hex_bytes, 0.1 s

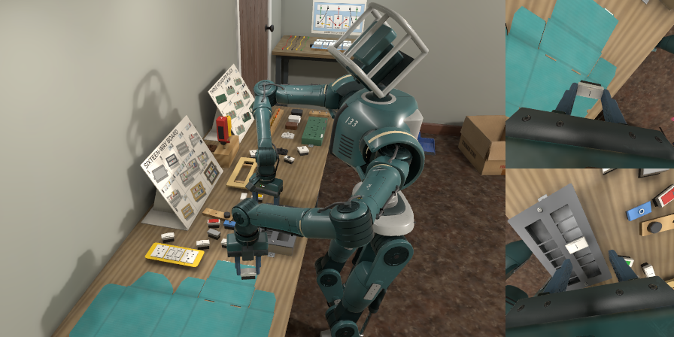R 32 946 1253, 0 100 0, -90 0 44, 68. L -27 907 904, 0 100 0, 100 0 5, 44. Base. Camera 1047, -1 53 85, 100 2 0

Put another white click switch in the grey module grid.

7888DA8267FF80399A56B800800800800800800BA2800800800
